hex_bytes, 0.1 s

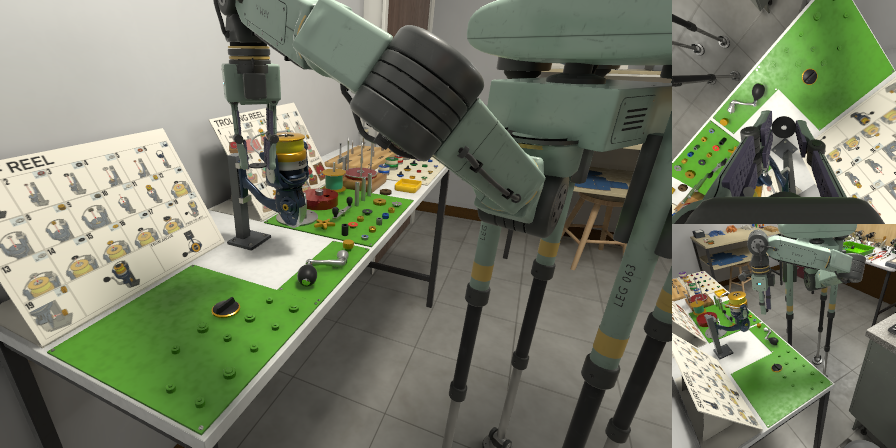R -134 168 658, 0 100 0, -95 0 -32, 30. Base. Camera 431, 0 41 91, 100 -1 0

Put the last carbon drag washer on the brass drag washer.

70574677B800800800CC9800800800
